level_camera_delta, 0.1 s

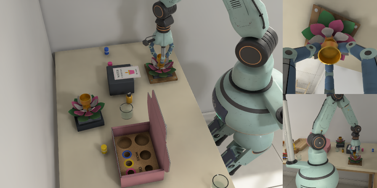R 102 932 1143, 1 100 0, -5 0 100, 38, tips 0 -28 146, 23 13 146, -24 12 146. Base. Camera 1830, 1 72 70, 100 -1 0

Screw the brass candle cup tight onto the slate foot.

R500499500500555500485t500512495i484491492m515489493 B500500500
